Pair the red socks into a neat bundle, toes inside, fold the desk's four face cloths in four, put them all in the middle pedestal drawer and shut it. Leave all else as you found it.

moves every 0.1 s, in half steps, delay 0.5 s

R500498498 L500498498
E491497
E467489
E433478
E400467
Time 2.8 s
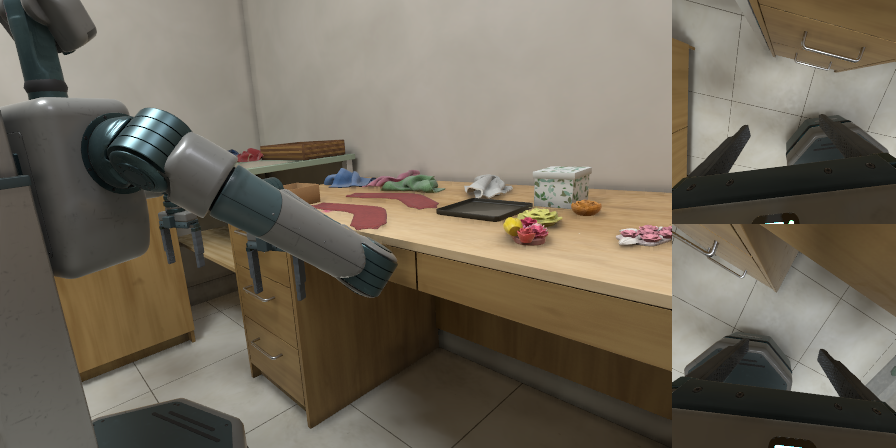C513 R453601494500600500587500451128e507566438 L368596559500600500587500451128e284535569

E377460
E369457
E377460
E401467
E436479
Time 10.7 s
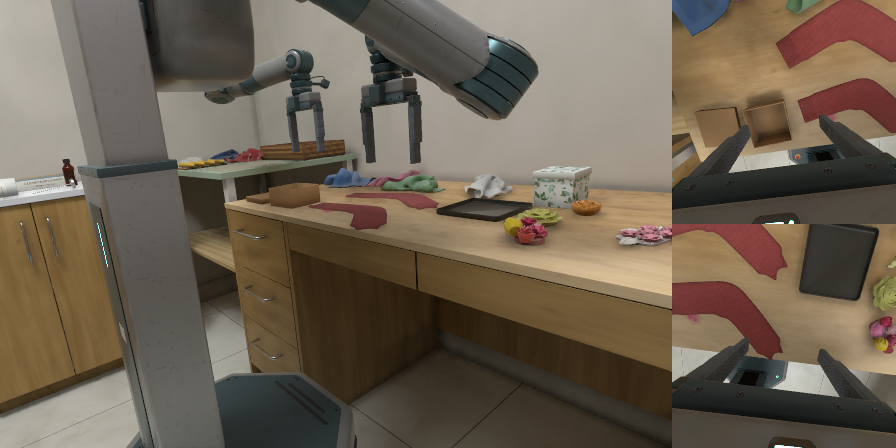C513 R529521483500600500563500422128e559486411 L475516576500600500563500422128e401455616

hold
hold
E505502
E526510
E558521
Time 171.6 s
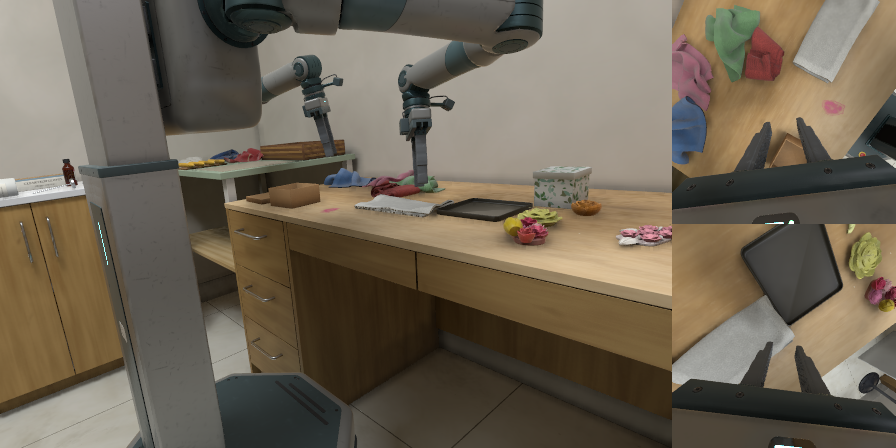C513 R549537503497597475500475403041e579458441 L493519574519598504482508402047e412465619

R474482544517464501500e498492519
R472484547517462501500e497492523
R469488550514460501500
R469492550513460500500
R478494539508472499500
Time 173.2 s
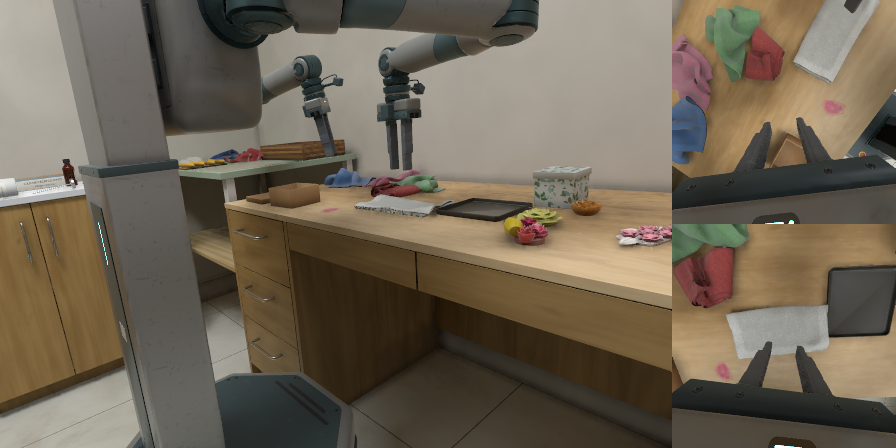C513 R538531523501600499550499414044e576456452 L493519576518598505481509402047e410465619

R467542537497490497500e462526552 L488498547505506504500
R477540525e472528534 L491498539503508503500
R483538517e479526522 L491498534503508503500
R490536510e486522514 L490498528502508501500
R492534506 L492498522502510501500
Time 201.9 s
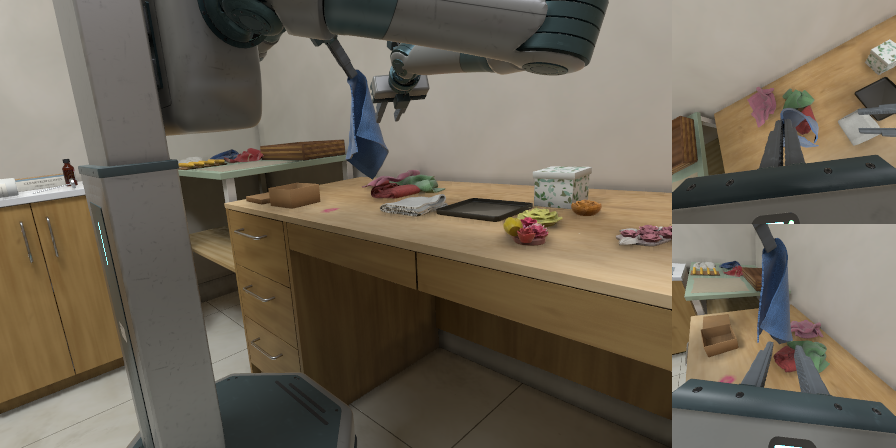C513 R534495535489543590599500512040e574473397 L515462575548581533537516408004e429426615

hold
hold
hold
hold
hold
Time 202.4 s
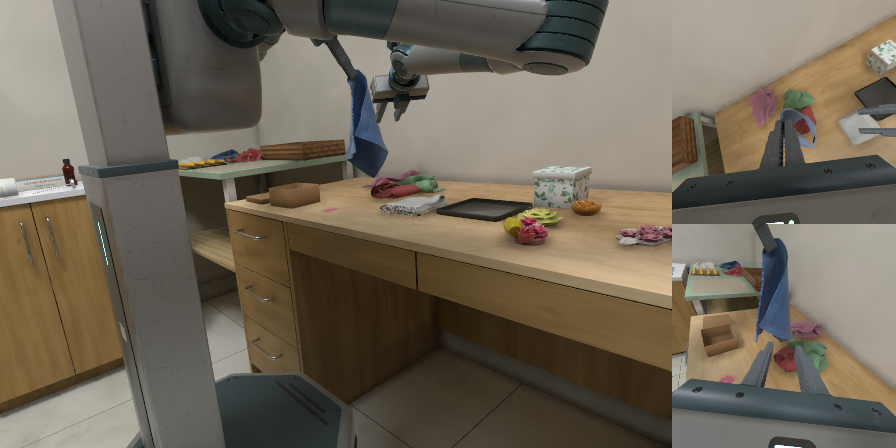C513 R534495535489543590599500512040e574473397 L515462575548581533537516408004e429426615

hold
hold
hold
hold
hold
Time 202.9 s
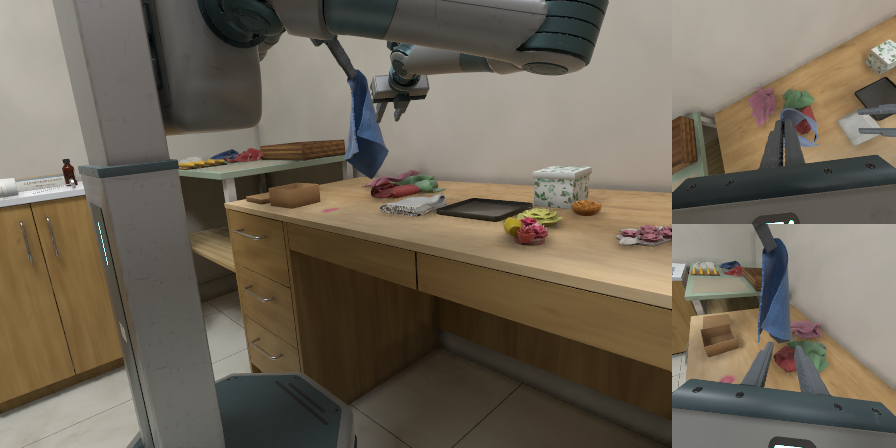C513 R534495535489543590599500512040e574473397 L515462575548581533537516408004e429426615

hold
hold
hold
hold
hold
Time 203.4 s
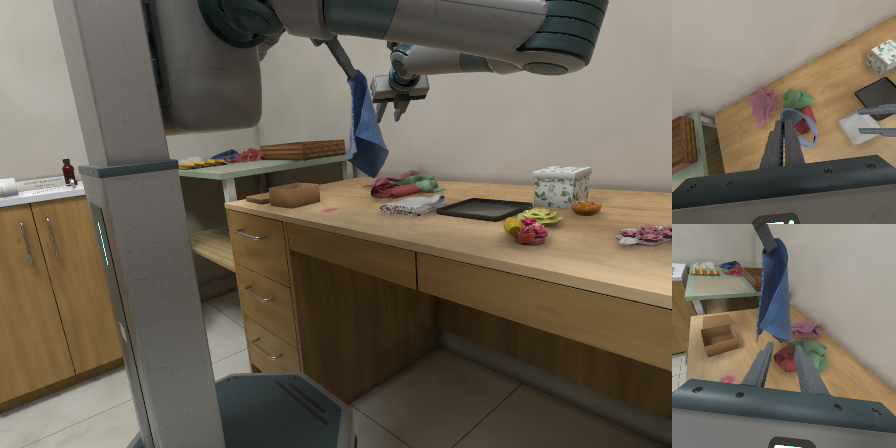C513 R534495535489543590599500512040e574473397 L515462575548581533537516408004e429426615

hold
hold
hold
hold
hold
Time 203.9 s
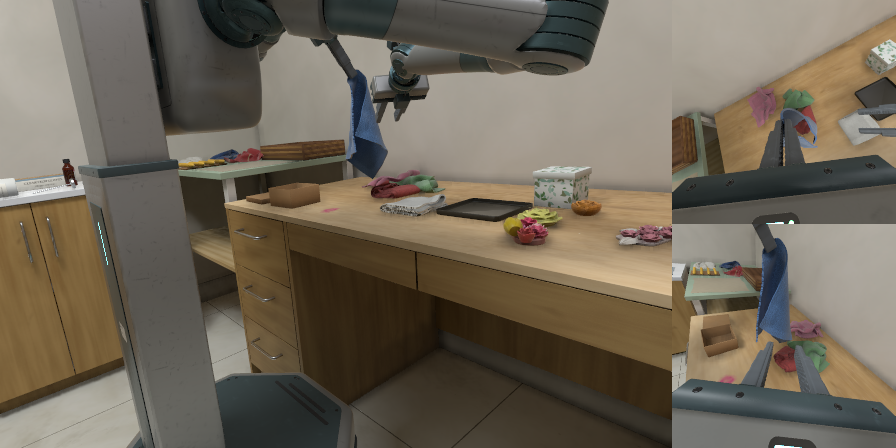C513 R534495535489543590599500512040e574473397 L515462575548581533537516408004e429426615

hold
hold
hold
hold
hold
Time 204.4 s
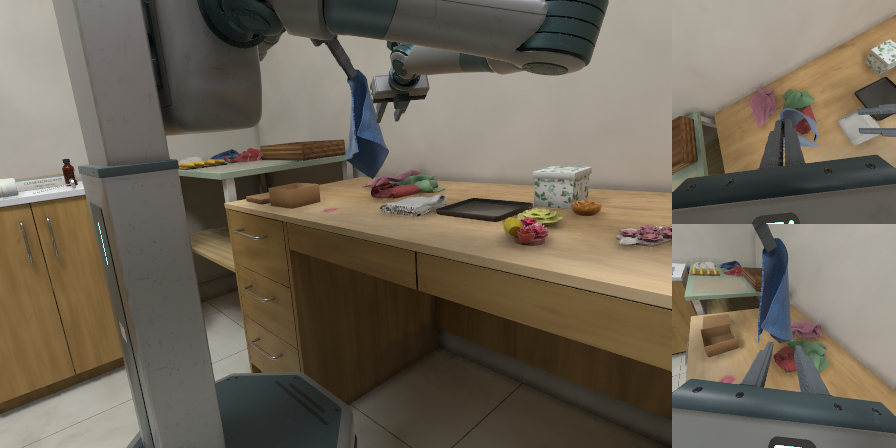C513 R534495535489543590599500512040e574473397 L515462575548581533537516408004e429426615

hold
hold
hold
hold
hold
hold
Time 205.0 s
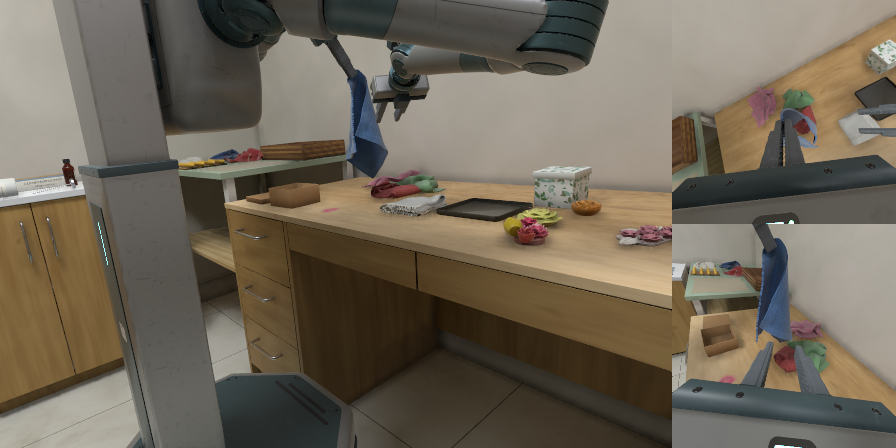C513 R534495535489543590599500512040e574473397 L515462575548581533537516408004e429426615

R466526519509486502500
R436554540516472503497
R417572554520466504500e492556551
R420570556520468504500e493550559
R428558552516474503500e493544562
R439546549510482503500e490542562
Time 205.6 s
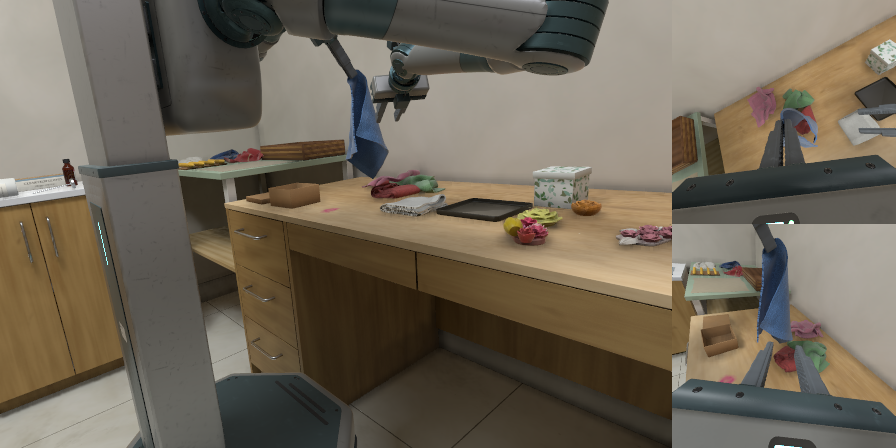C513 R533496535488542590599500513040e574474397 L515462575549581533537516408004e429426615

R452532546506490502500
R464522543502496501497
R476516542
R483512540
R485510537
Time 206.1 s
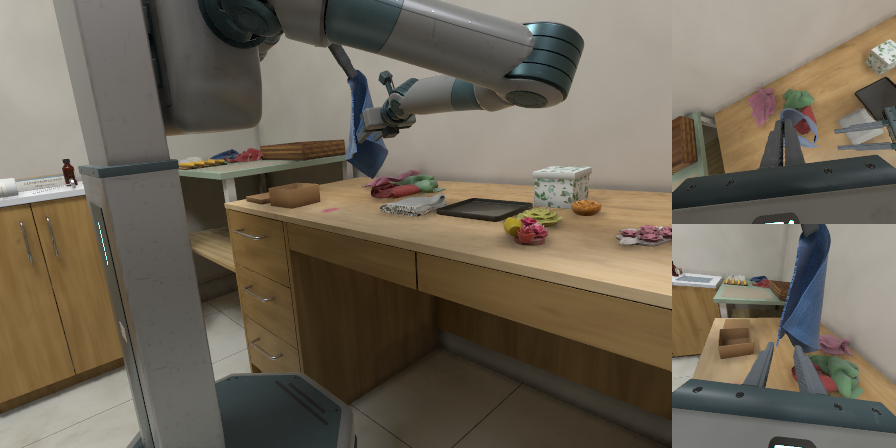C513 R518510547467530590594500534037e572485408 L515462575548581533537516408004e429426615

R486508533
R487508531
R487508528
R489506522501500498497
R492504516501500498497
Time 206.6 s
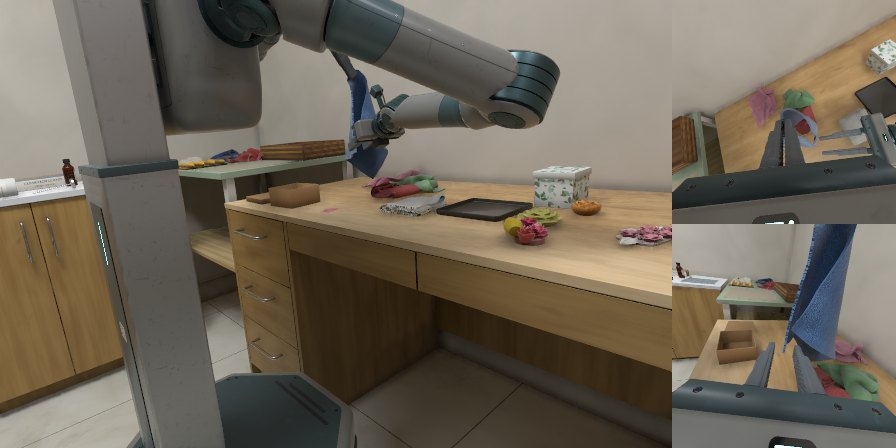C513 R512514556466529589593500536034e570491419 L515462575548581533537516408004e429426615

hold
hold
hold
R498498499500500500494
hold
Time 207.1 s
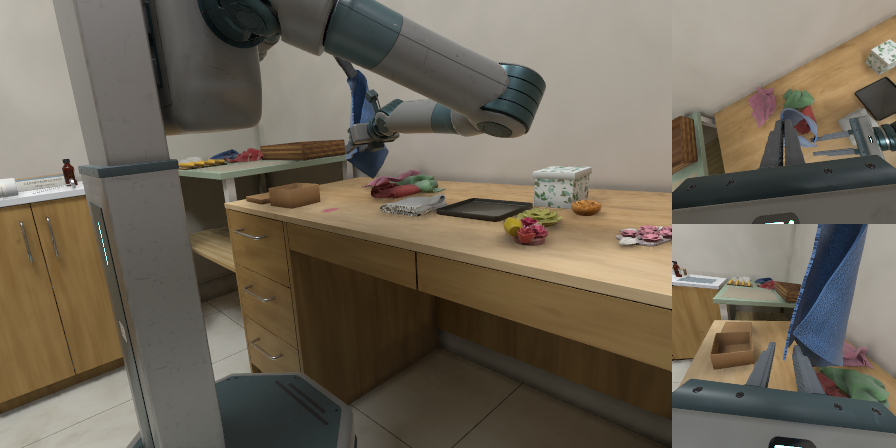C513 R510516562466529589593500536031e569494424 L515462575549581533537516408004e429426615

R498498499500500500494
hold
R497498497500500500494
hold
R498498499500500500496
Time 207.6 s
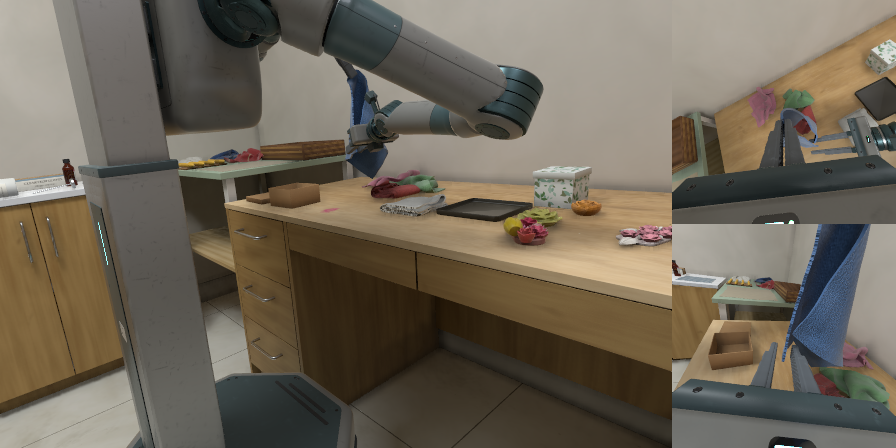C513 R510516562466529589593499536025e568495425 L515462575549581533537516408004e429426615

hold
R498498499500500500497
hold
hold
hold
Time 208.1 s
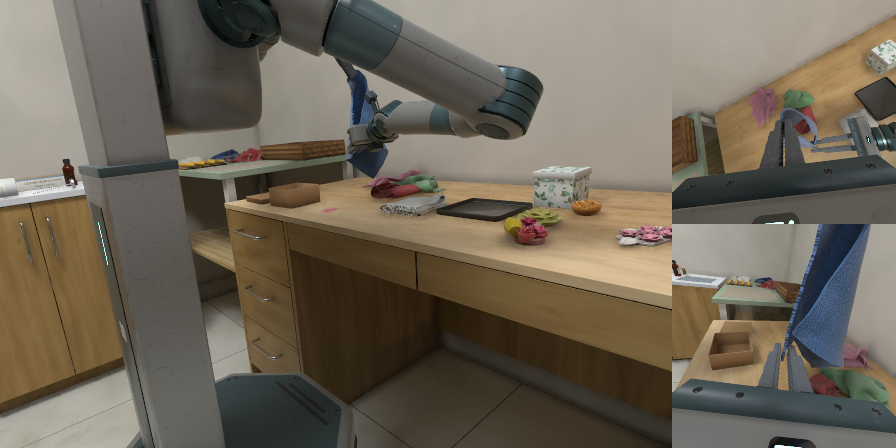C513 R510516562466529589593500536008e568495425 L515462575549581533537516408004e429426615

R498498499500500500497
hold
hold
R498498499500500500504
hold
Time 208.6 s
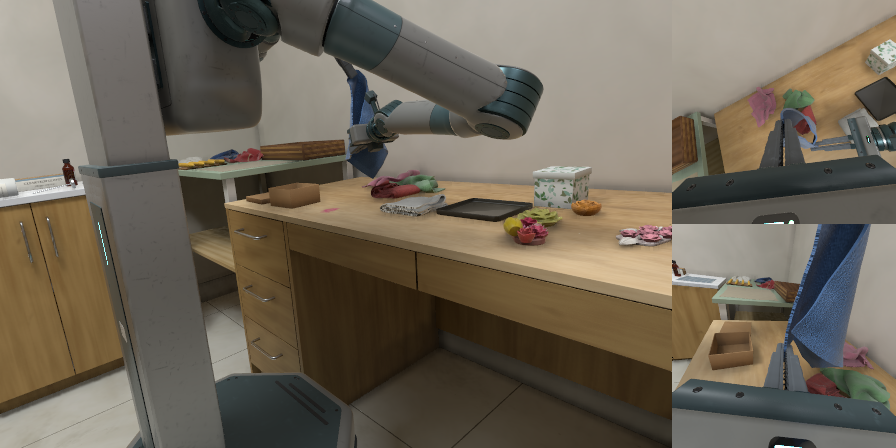C513 R510516562466529589593500536003e568495425 L515462575549581533537516408004e429426615

R499496494498500499500 L496500499499498502500
R505496481492498494500 L486502501493490502500
R508494468486498489500 L477504502486484504500
R509492461483496486500 L472504503481480505500
R509492458480496486500 L470506501479480506500
R510490459479496485500 L470506501479480506500
R510490459479496485500 L472508500479480506500
R509488461479494485500 L470510499479480506500
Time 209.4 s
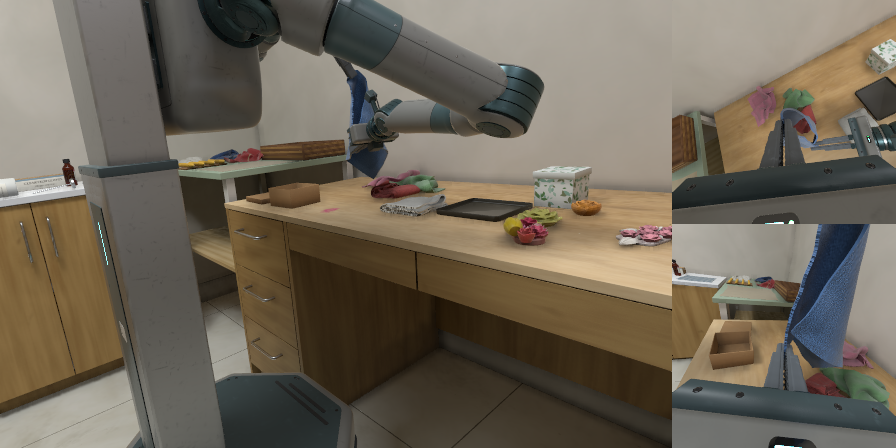C513 R511516561466532588593499536003e570491424 L514462575547582533539514409004e429426616

R508486462480494486500 L471510497479480506500
R508486462480494486500 L471512497479478506500
R508486462480496486500e518418510 L473512498479478506500
R509484464480496483500e517418511 L471514497479478506500
R509482464480496483500e513420513 L471516497479480506500
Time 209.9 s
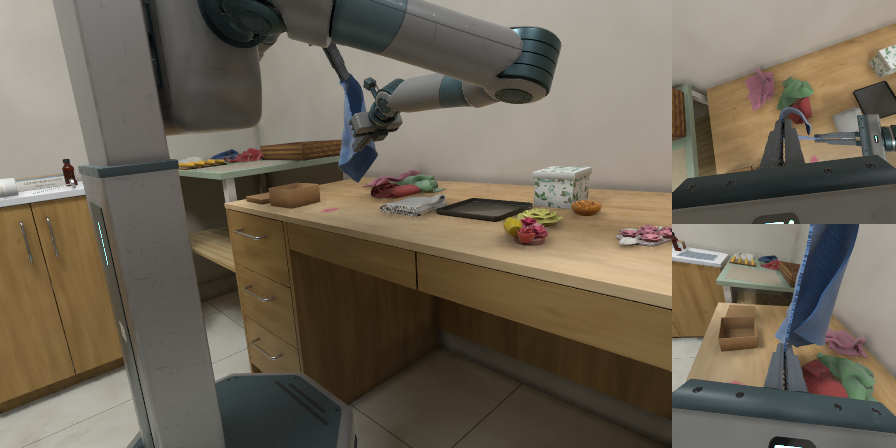C513 R513514553468547582592495539003e576476423 L508464576539588526552503414004e425428617

R508480465479494485500e511430509 L471516497479480506500
R508478465480494486500e507430511 L473518496479480506500
R507480467480496486500 L474518494479480506500
R507478467480496486500 L475520492481480505500
R505478468479496485500 L476520491481480505500
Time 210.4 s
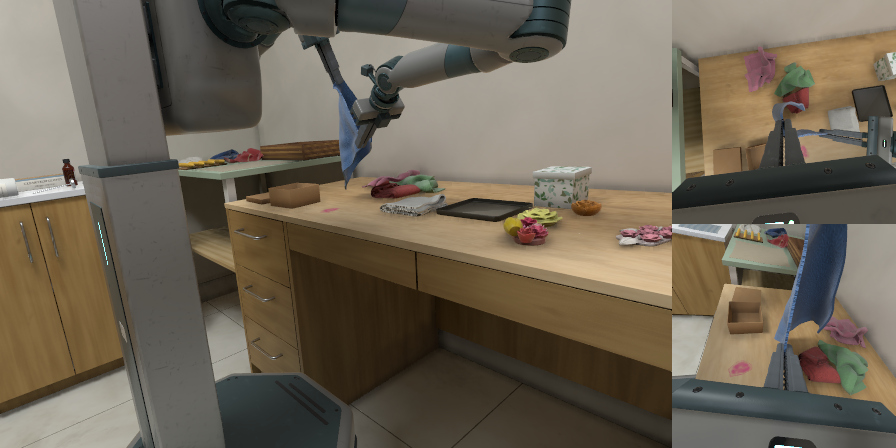C513 R515511545471562573590491543003e580460425 L503467576531593518564493424004e422430618

R505476468479496485500 L475520490479480506500
R504476470480496483500 L475522490479480506500
R504476470481496485500 L475522490479478506500
R503474471481494485500 L476524488479478506500
R504474473480494486500 L476524488479480506500
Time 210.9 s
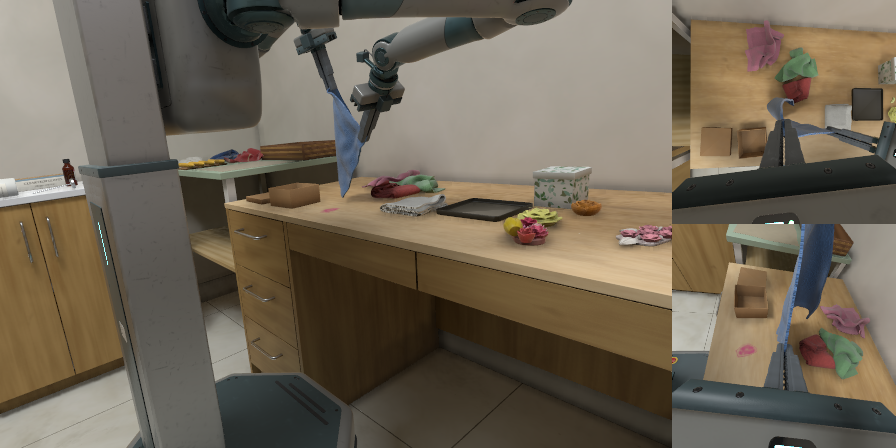C513 R517507538476574563588489547003e581446427 L497471575525597508575486435004e417434619

R503472474479496485500 L477524487479480506500
R502472476479496485500 L479524485479480506500
R502472476479496485500 L480526483479478506500
R501472477480496486500 L481526482479480506500
R501472477481496485500 L481526482479480506500
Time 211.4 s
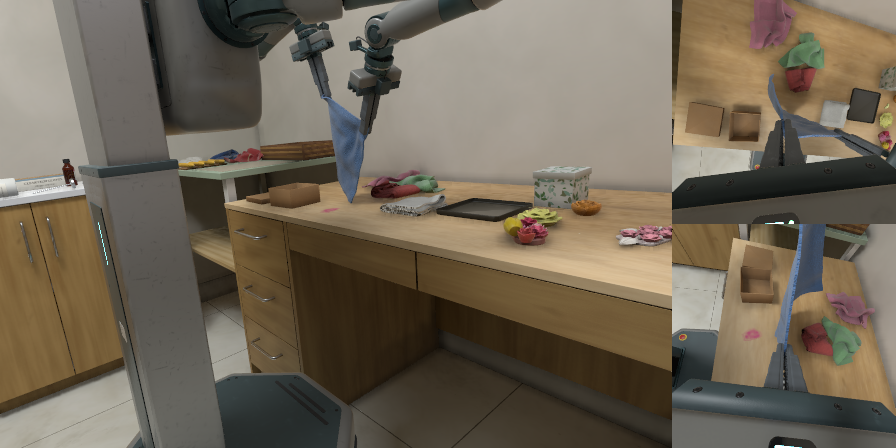C513 R518502532483584551585486552003e580434431 L492476573520598497584481450004e412438620

R499472479481496485500 L482526480479480506500
R498470480481494485500 L484526479478480505500
R498470480480496486500 L484526479481478505500
R497470482480496486500 L484528479481478505500
R497474485482496488500e476452535 L487524479482482506500
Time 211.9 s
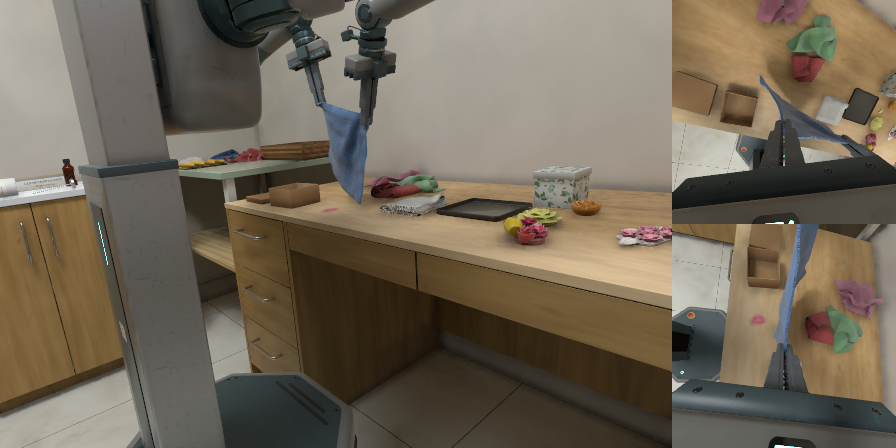C513 R519497527490592537582486556003e578422438 L488482570517597484592479466004e407443621

R497482487e483468524 Le484510500
R499490494494498495500 L496506492493494502500
R501496496
hold
hold
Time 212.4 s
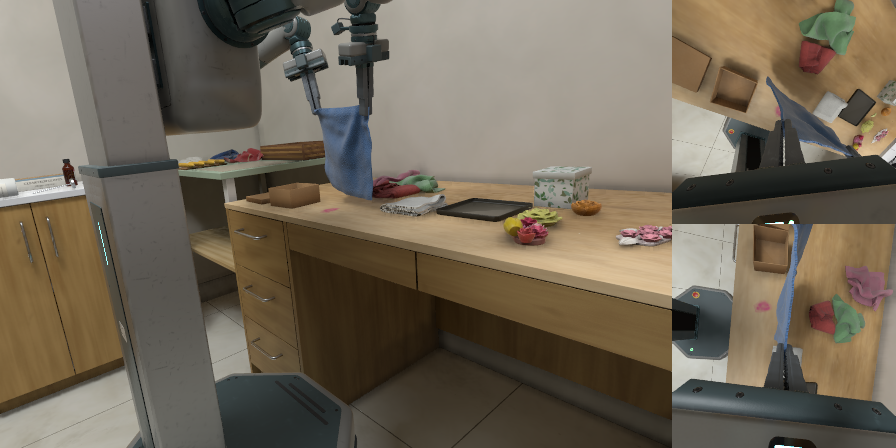C513 R519491524499597523579486560003e573412445 L485488566516595473596479483004e401448621

hold
hold
hold
hold
R501500496
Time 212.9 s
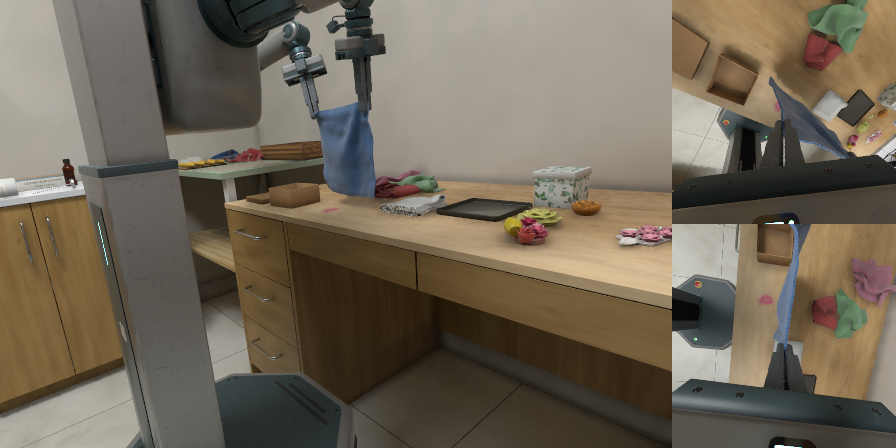C513 R519489523502598519578486562003e572409447 L484490565516594469597480488004e400448621

hold
hold
hold
hold
hold
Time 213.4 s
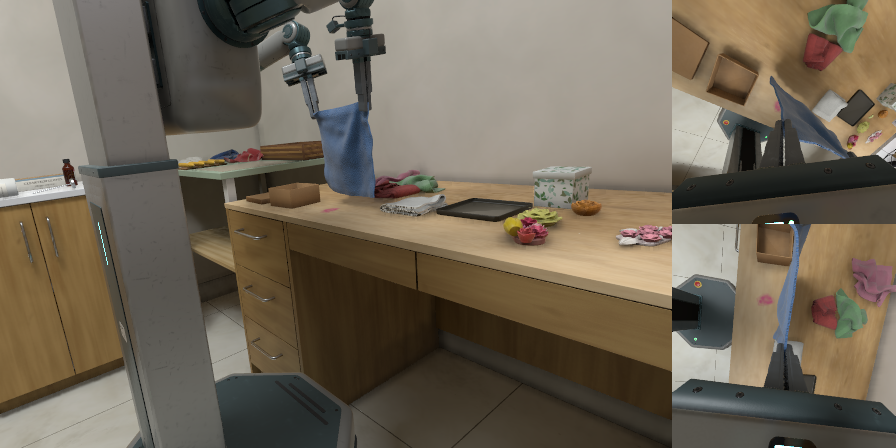C513 R519489523502598519578486562003e572409447 L484490565516594469597480488004e400448621

hold
hold
R488504493 L491502492505498497500
R479510488 L482508488509498495500
R476516488 L480514486511498493500
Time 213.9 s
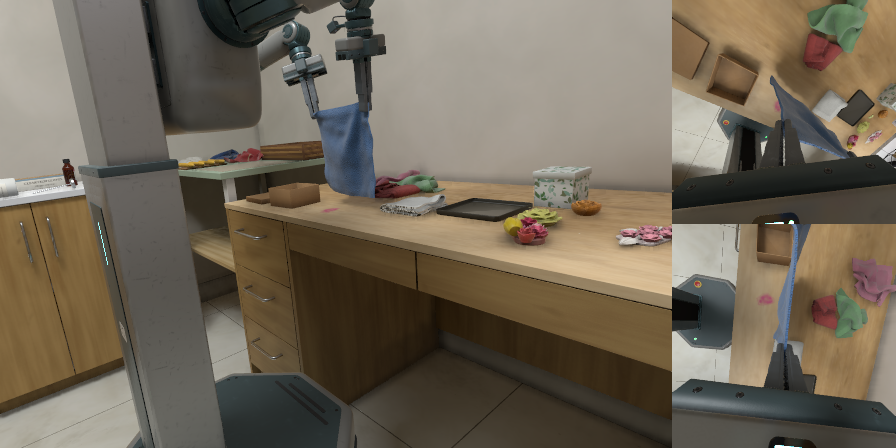C513 R519490523502598519578486562003e572409447 L484490565516594469597480488004e400448621

R479518491 L483518489509498495500
R487520494 L491522492507498498500
R494524498 L495524496
R503526503500500503500 L505526504502500501500
R514530509499500504500 L511528509
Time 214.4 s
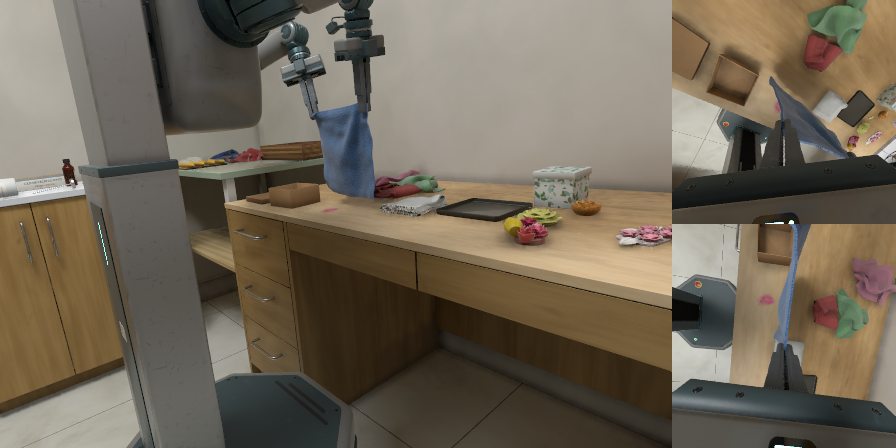C513 R517491522502598519578486562003e572410448 L483491564518594472597478488004e398448621

R526532519496500505500 L526532519496502505500
R537534528495500506500 L535534526495502506500
R543538533494498508500 L543538533494500508500
R548540537492498509500 L546540538494500508500
R548542537492498509500 L548542537494500508500
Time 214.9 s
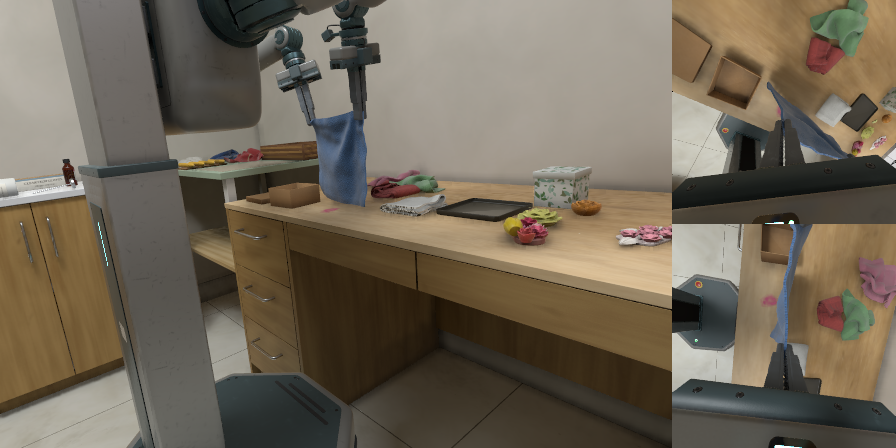C513 R515496522501598519578487562003e573414450 L481496564519595476597478487004e397450621

R548542537494500508500e504540514 L548544537494502511500
R549546538494500508500e503540515 L549546538495502509500
R549548538494500508500e501544521 L549548541494502508500
R549548538492498509500e501548521 L548548539494500508500
R548546537495498509500e498546524 L546546538494500508500
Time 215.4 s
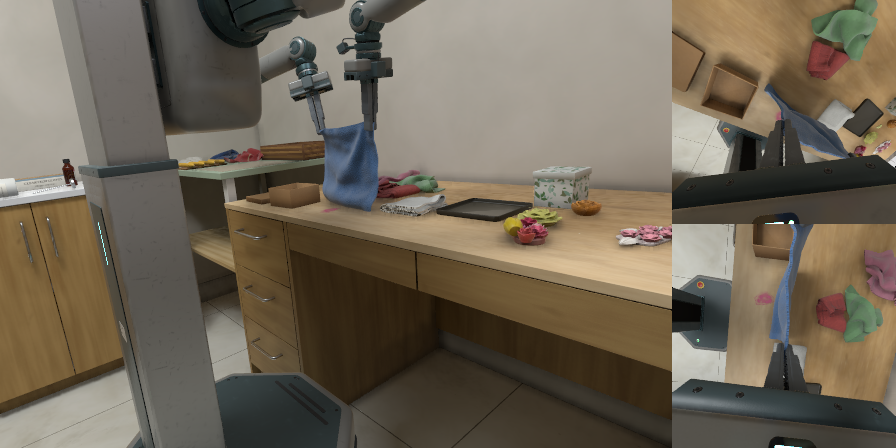C513 R523504528496599514578494563003e575422451 L489504570514595471597482487004e403455621

R545544534495500509500 L545542534496500507500
R541540531495500506500 L541540531496500507500
R538538529496500505500 L538538529496500507500
R537536530496500505500 L536536529496500505500
R536534529496500505500 L537534528496502505500
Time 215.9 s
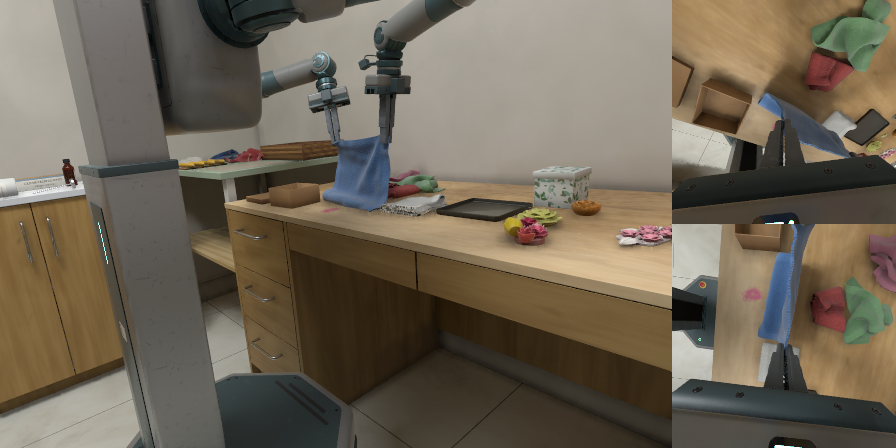C513 R534514537489599509577503563003e575431455 L500514579507594465598488486004e414461619

R537534530495500506500 L537534530496502505500
R540534530495500506500 L540534530495502506500
R541536531495500506500 L541536531496500507500
R543536533495500506500e480534540 L545536534496500507500
R542536534496498505500 L543534533498500506500
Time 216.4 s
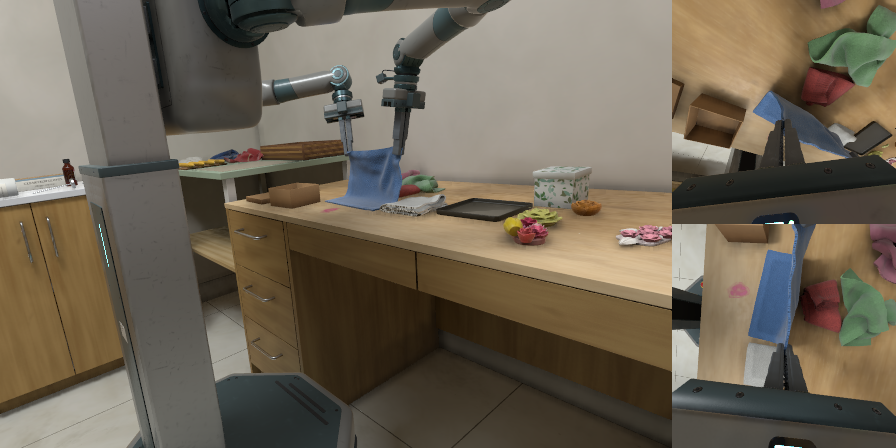C513 R543523544484599505577510563003e574439460 L509523586502592462599492486004e423465617

R531524523 L529524524
R515512510499500502500
hold
hold
hold
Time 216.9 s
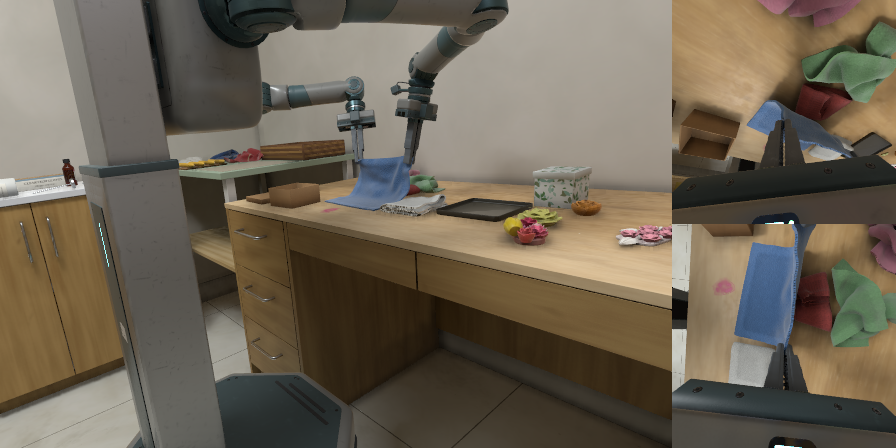C513 R552531551479598501576516563003e570446468 L518531593497591458599497485004e436468612

hold
L500498497499500502500
R498498499
hold
hold
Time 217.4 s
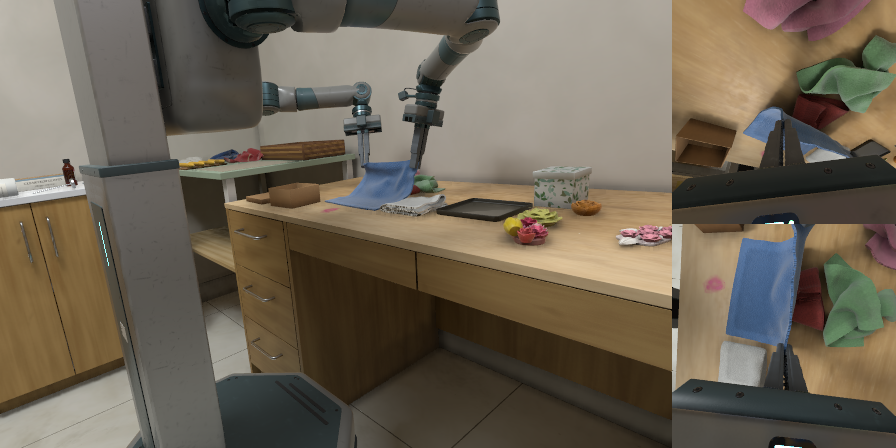C513 R554533553478598500576517563003e569448470 L520533596496591458599497485004e438468611

hold
R489498488505502494500 L494502492505500497500e492496504
R477498478510502488500 L486504486508500494500e474498510
R466496469515504481500 L478506479510500490500e457504514
R463494467515504481500 L475506477509498489500e452506515
R461496465515504481500 L475508477510498488500
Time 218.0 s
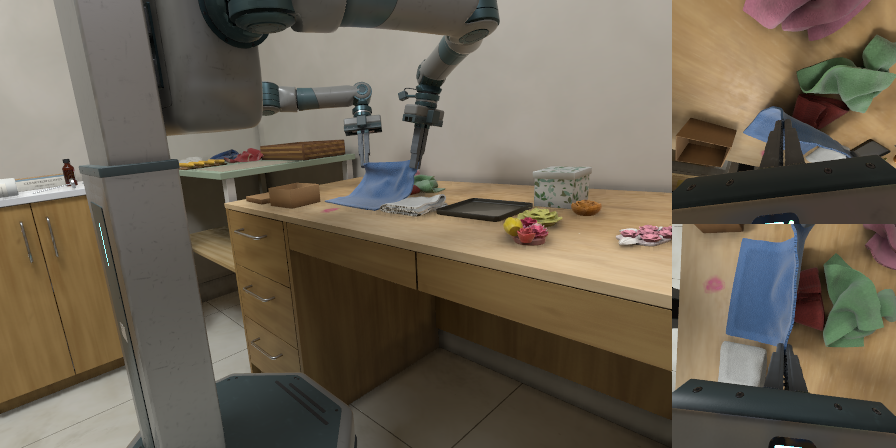C513 R555533553478597500576517563003e569448470 L521533596496590457599498485004e439468611

R461498468517504480500 L474510478510498488500
R463502467518504478500 L472510474510500488500
R460504467518504478500 L468510473511498486500
R461506465519504477500 L466508472511498486500
R460512467517502476500e502498494 L464510471511498486500
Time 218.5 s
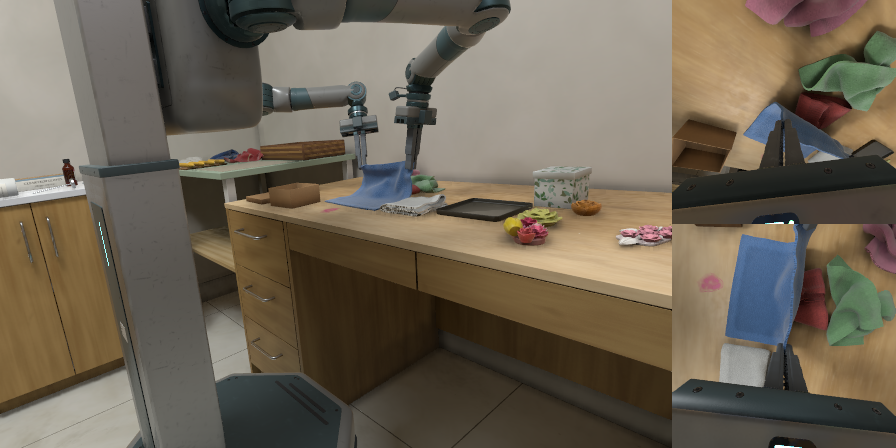C513 R549533549488599508579504562003e573443462 L517535593501593463599493485004e430468614

R460516467517502476500e498502506 L467510471511498486500
R461520468517502476500 L466514472511498486500
R463522470519502474500 L468518473514498486500
R463526470519502474500 L468522473514498486500
R466528472520502472500 L469526475513498485500
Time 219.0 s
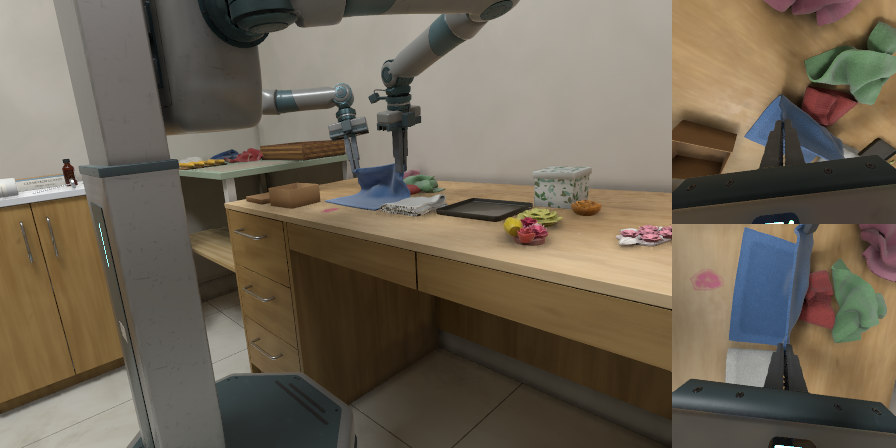C513 R541534542505598521579483559003e575440457 L511537588511595471598484485004e418470617

R468530473520502472500 L471526476513498485500
R468532476519502474500 L472526477513500485500
R469530477519502477500 L474526478511500486500
R472528480517502480500 L478524479510500488500
R477526481514502483500 L481524482509498489500
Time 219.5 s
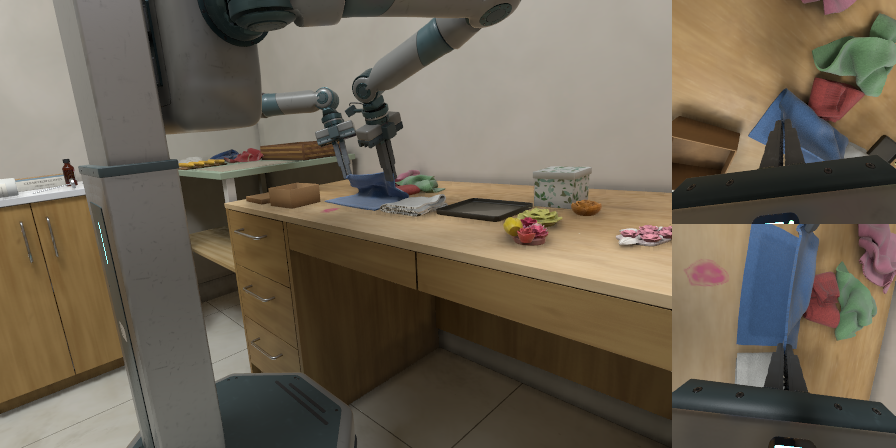C513 R534539536523592533575462554003e574446460 L504541582521596480596476485004e407472617

R480524483511500483500e479548529 L483520483508498491500
R481524485510500485500 L483518486508500491500
R485522487509500486500 L486516489506500492500
R486520489508500491500 L488512490505500494500
R492514491505500494500 L492508494
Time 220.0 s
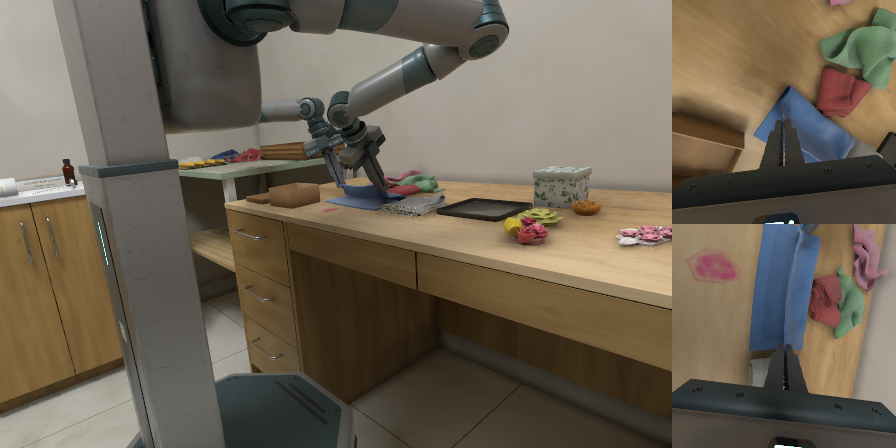C513 R527546532539581544567443547003e570460466 L499547578531594488593468483004e399476617

hold
hold
L500498497
hold
hold
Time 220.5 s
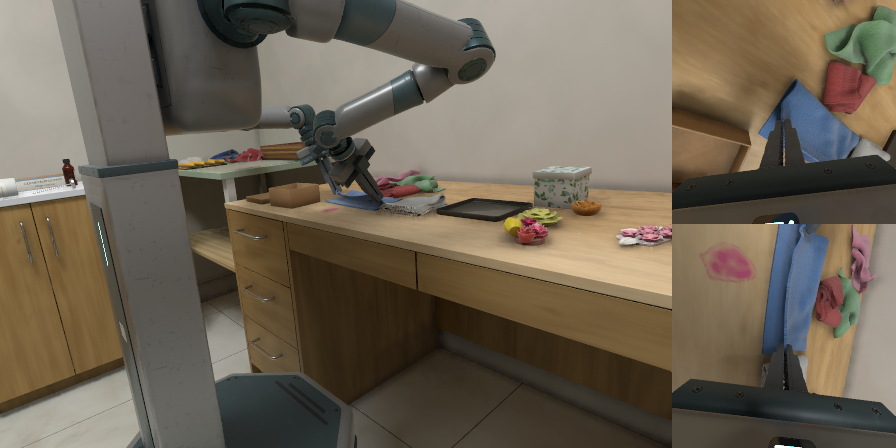C513 R524551529546574549562434543003e566468470 L496551576536593493591463482004e394479616

hold
hold
L503498497
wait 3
R503498500500500500510 L493496499501500498511
R506496502500500500523 L486496499501500498526
R506494502 L482494500e485488503
R502490501 L482492500
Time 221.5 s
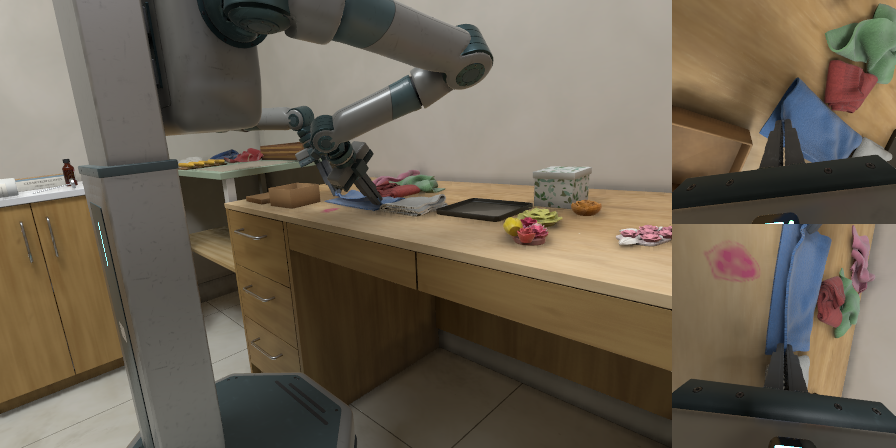C513 R524551529547574549561433543003e566469471 L496552576536593493591463482004e395479616

R497484495 L482488500
R490476487 L481484498
R482468480 L483478499
R479460475 L484472497
R478460477e495486512 L484468500
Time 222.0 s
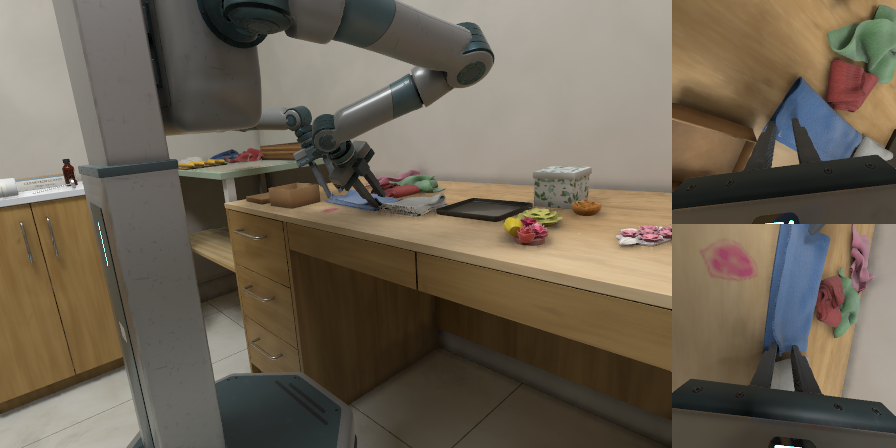C513 R524551530547574549561433543026e566468470 L493551576537593494591463482030e392477616

R484462479e495482512 L486468501
R490468487 L491470505
R495474493500502500503 L492472506502502501503
R498478496500504500500 L492474509
R498480499500506503500 L491474511502504501500
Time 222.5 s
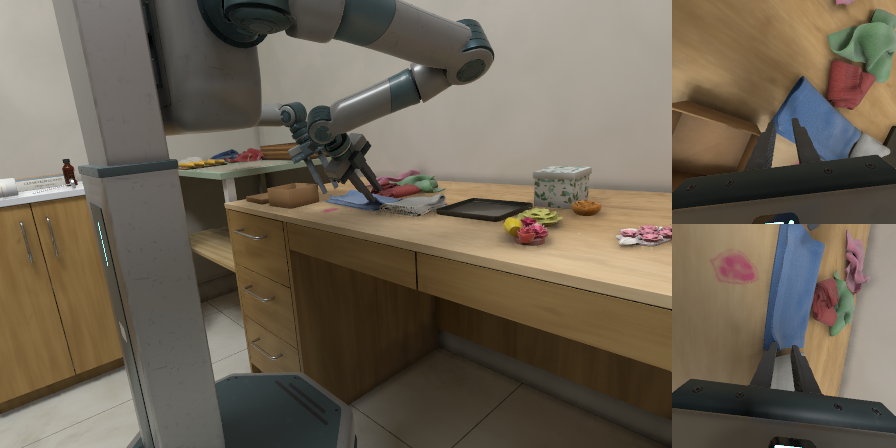C513 R521544526546574549561433543026e566466471 L489547576537593494591462482030e388475617

R498482499499506504500 L491476514502506501500
R498480499501506506503 L493476515503508503500
R498482499499508507500 L494476516503510503500
R500482500499510507500 L494476516505512504503
R499482502499512507500 L496476517505514504500
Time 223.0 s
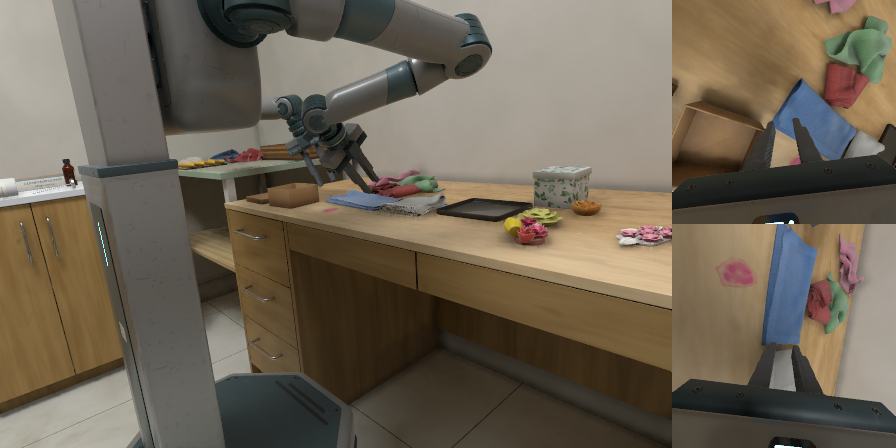C513 R520539525547574548562433542029e566463473 L488541578536593494591463480033e386471617

R499482502498514509500 L496476517505516504500
R497482503500514510500 L498476519505516504500
R500484503498516512504 L498476522506518505500
R500484503500518513500 L497478523508520506500
R499486504499520514500 L498478524508522506503
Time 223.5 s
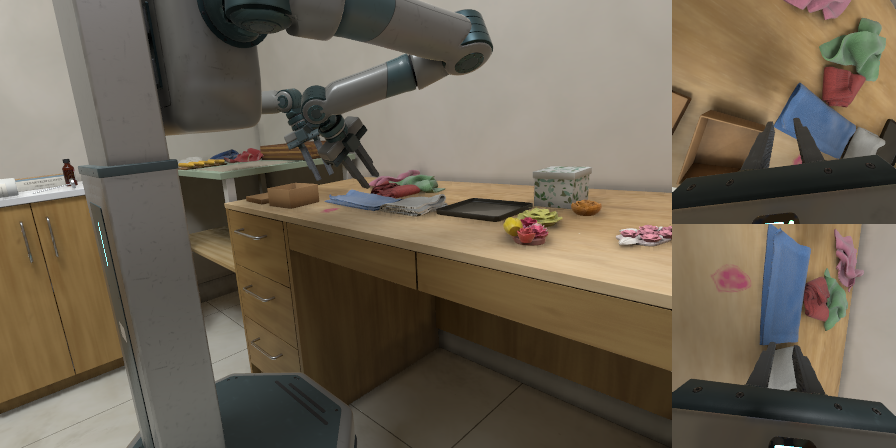C513 R520535525546577545568437538032e567462472 L486536582534594493590465473036e385467618

R498486506499520514500 L500478526508524506500
R498486506499522514503 L501478527509524505500
R498486506497522516500 L501476527509526505500
R498486506497524516500e504494498 L501478530511528506500
R499488507498524519500e505492494 L503478531509530508500
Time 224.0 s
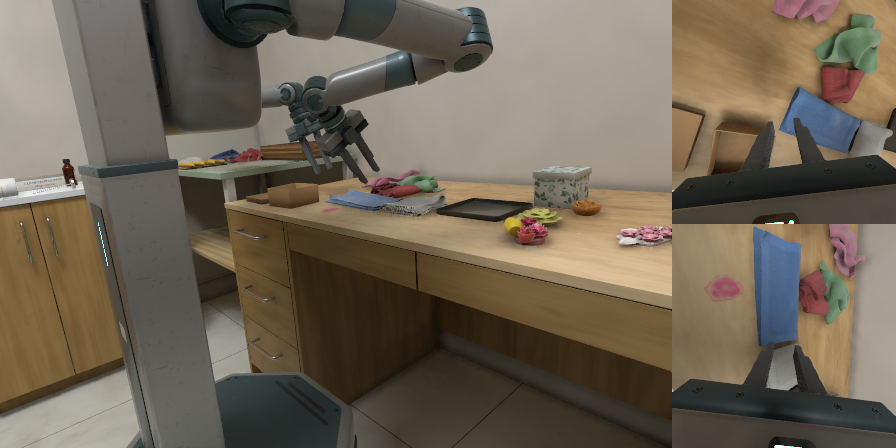C513 R519532526544581538577444530036e567461472 L486532587530595493586470459039e385464619

R498488509498526519500e505498494 L503480534511530509503
R500490510498528522500e505500491 L503480534511532509500
R500490510498530522504e505504491 L505480535511534509500
R501490511498530522500e502510491 L506480536512536507500
R500492513498532522505e504508493 L508480540514536509500
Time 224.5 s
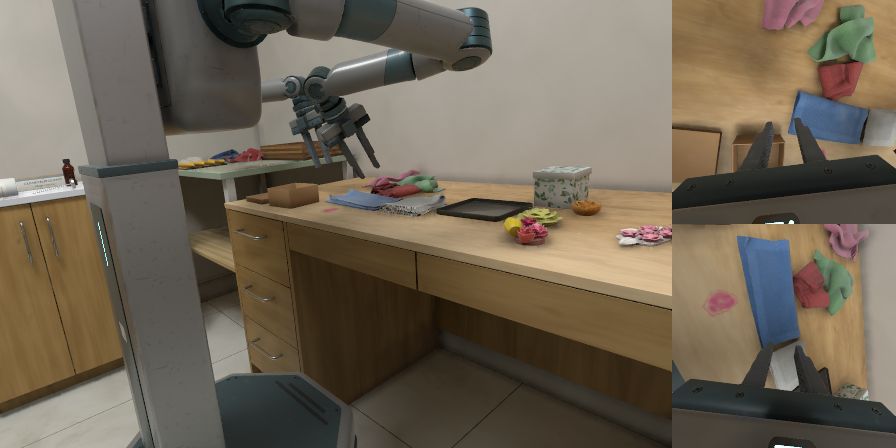C513 R519530528540587530587454517039e567460472 L486528594524597494577477441039e388460620

R501494514497532523500e502512491 L507482542514536509500e530480504
R501494514497534523500 L508482543512538510503
R502494517497534526500 L510482544512540510500
R502494517497536526503 L512482546515542510500
R503496518497536526500 L512484549515542510500
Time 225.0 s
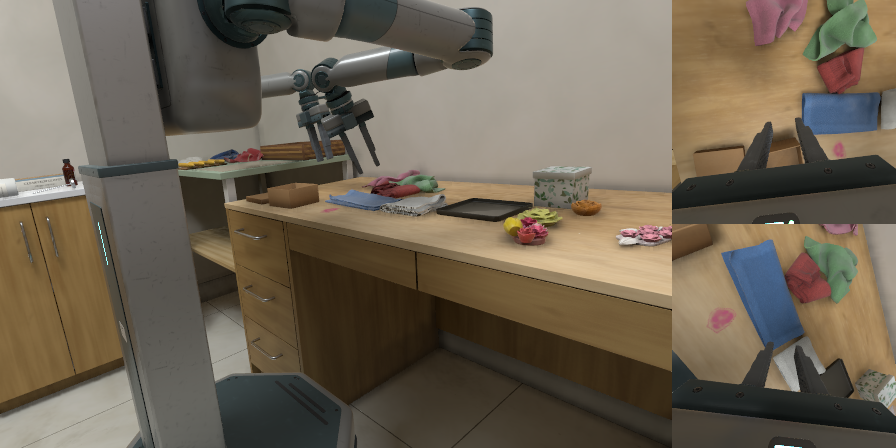C513 R519528531532593520595468498044e568461470 L487524602517598496561486422042e392457621

R502496517497534526500 L512484546515540510500
R500498513498524519500 L508486535511528506500
R501498506500514510500
hold
L500496497502502501500
